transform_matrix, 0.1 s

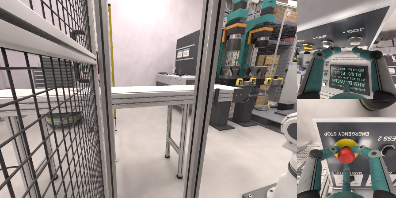R 481 -411 940, 0 0 -100, 49 87 0, 36, tips 0 -27 146, 21 12 146, -23 13 146. L 463 250 970, 73 -24 -64, -3 92 -38, 91, tips 0 25 146, 21 -12 147, -96 -56 128. Base. Camera 903 -2443 1014, 25 94 -24, 97 -26 1
right matrix: -0.873 0.487 -0.003 0.481 0.487 0.873 0.003 -0.411 0.004 0.001 -1.000 0.940; gripper: 0.036; thumb: 0.000 -0.027 0.146; index: 0.021 0.012 0.146; middle: -0.023 0.013 0.146
left matrix: -0.687 -0.032 0.726 0.463 -0.296 0.925 -0.239 0.250 -0.664 -0.379 -0.645 0.970; gripper: 0.091; thumb: 0.000 0.025 0.146; index: 0.021 -0.012 0.147; middle: -0.096 -0.056 0.128
base: 0.000 0.000 0.000

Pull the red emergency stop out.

right matrix: -0.873 0.487 -0.002 0.481 0.487 0.873 0.003 -0.411 0.003 0.002 -1.000 0.940; gripper: 0.014; thumb: 0.000 -0.007 0.137; index: -0.001 -0.001 0.133; middle: 0.001 -0.001 0.133
left matrix: -0.687 -0.032 0.726 0.463 -0.296 0.925 -0.239 0.250 -0.664 -0.379 -0.644 0.970; middle: -0.097 -0.056 0.127
